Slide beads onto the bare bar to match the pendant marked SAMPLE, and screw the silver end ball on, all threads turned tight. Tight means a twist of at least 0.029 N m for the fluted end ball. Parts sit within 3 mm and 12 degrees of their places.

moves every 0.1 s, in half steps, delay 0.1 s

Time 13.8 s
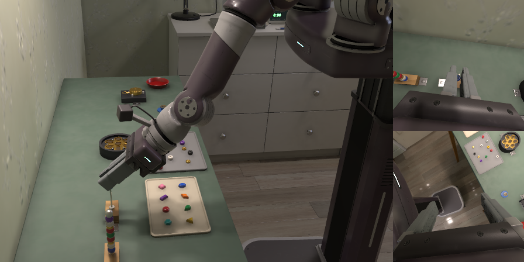C528 R535578554497590457401503514094e574469591 L458628431426567492490500599013e537537461

L503538503
L503530503
L501514501
L501502501
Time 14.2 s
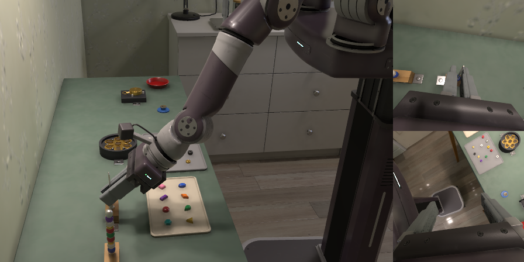C528 R535578554497590457401503514094e574469591 L458636431426567492490500599013e537543461

L504498501500500500500
hold
L501498501
L503498503
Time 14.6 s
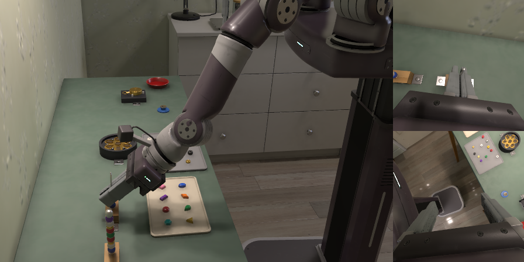C528 R535578555497590457401503514094e574469591 L458636431426566492490500599006e536543460

hold
hold
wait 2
L504498501500500500517
L506498503
